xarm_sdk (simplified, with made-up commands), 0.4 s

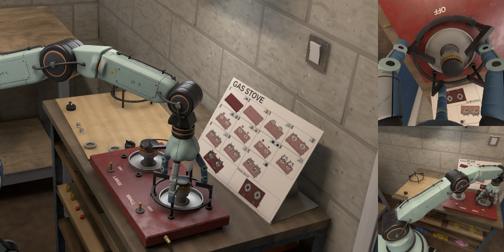R 463 -492 128, 1 0 -100, 69 72 1, 119, tips 0 -69 152, 57 36 151, -56 36 151. Base. Camera -148 -1677 988, 42 79 -46, 90 -44 7
arm.set_servo_cartesian([462.6, -491.6, 127.9, 179.6, 0.3, 136.4])
arm.set_gripper_position(713)
arm.move_thumb(0.0, -68.5, 152.3)
arm.move_index(56.8, 36.2, 150.6)
arm.move_middle(-56.4, 36.2, 150.6)
base.move(0.0, 0.0, 0.0)

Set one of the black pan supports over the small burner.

arm.set_servo_cartesian([464.1, -490.4, 125.1, 179.3, 0.2, 136.5])
arm.set_gripper_position(850)
arm.move_thumb(0.0, -87.7, 144.3)
arm.move_index(69.0, 40.0, 148.0)
arm.move_middle(-67.5, 40.2, 148.4)
base.move(0.0, 0.1, 0.0)
